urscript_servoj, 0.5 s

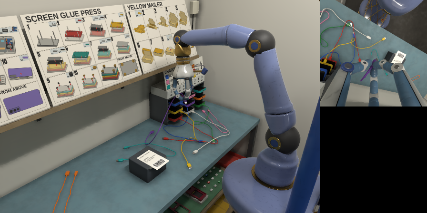R joints 10 19 11 83 3 89 -86, 482 11 274, -18 11 -98, 8 99 10, 5, tips 0 -13 146, 5 3 141, -11 7 146. Torso joints 460. Base. Camera -132 875 759, 59 -67 -45, -75 -66 0
servoj([0.1797, 0.3306, 0.1927, 1.4427, 0.0469, 1.5536, -1.5001])
rq_move(246)
set_thumb([0.000, -0.013, 0.146])
set_index([0.005, 0.003, 0.141])
set_middle([-0.011, 0.007, 0.146])
set_torso([0.460])
set_base([0.000, 0.000, 0.0000])

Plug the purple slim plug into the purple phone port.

servoj([0.1713, 0.2912, 0.0950, 1.3345, 0.1942, 1.6112, -0.8791])
rq_move(255)
set_thumb([0.000, -0.004, 0.141])
set_index([0.004, 0.003, 0.141])
set_middle([-0.002, -0.006, 0.138])
set_base([0.000, 0.000, -0.0001])
